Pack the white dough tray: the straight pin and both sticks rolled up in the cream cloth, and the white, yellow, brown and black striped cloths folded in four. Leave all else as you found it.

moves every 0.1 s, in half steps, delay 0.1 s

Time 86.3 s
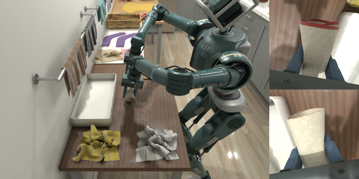C538 R489677516475597500597525500039e538602579 L489677459475597500403475500038e540608396

R453490503500498515500 L453490503500498515500
R468494504501500510500 L469494502501498510500
R484496502 L486498501
hold
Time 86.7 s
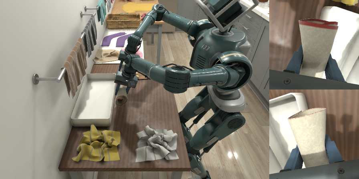C538 R480675516466594500594534500039e537603578 L480675460466594500406466500038e539608398

L500500500
R502500500
hold
hold
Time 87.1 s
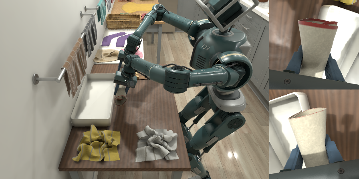C538 R480675516466594500594534500039e537603578 L480675460466594500406466500038e539608398

hold
hold
hold
hold
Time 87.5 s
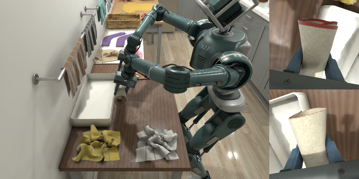C538 R480675516466594500594534500039e537603578 L480675460466594500406466500038e539608398

hold
L500498500
R498498500 L498498500
R488500501499500504500 L488500501500498502500
R474502502500500506500 L474502502500498506500
R460508504501500510500 L460506504500500508500
R450512504501500512500 L449510503501500510500
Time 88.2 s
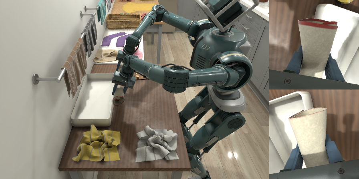C538 R475676517462593500593538500039e536604577 L475676460463593500407463500038e537609400

R444516506499500513500 L443516504500500515500
R443518504500498515500 L445520502500498515500
R447522503501498514500e489514480 L447522501501498512500
R449526503501500512500 L449526501501500512500
